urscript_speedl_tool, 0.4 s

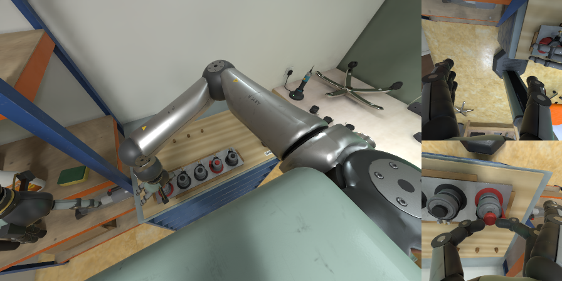R -212 608 196, -13 99 10, -80 -5 -60, 16, tips 0 -20 129, 23 92 138, 0 13 131, -23 91 138. L -408 446 56, 0 100 0, 90 0 43, 126, tips 0 76 145, 23 -74 147, 0 -74 147, -23 -74 147. Base. Camera 1551, 0 81 58, 100 0 0

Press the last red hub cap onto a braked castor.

speedl(in_tool([0.004, 0.000, 0.022, 0.06, 0.16, 0.00]), a=5) # right
rq_move(253) # right
set_thumb([0.000, 0.000, 0.000]) # right
set_index([0.000, 0.000, 0.000]) # right
set_middle([0.000, 0.000, 0.000]) # right
set_ring([0.000, 0.000, 0.000]) # right
speedl(in_tool([0.000, -0.001, 0.000, 0.00, 0.00, 0.00]), a=5) # left
rq_move(0) # left
set_thumb([0.000, 0.000, 0.000]) # left
set_index([0.000, 0.000, 0.000]) # left
set_middle([0.000, 0.000, 0.000]) # left
set_ring([0.000, 0.000, 0.000]) # left
set_base([0.000, 0.000, 0.000])
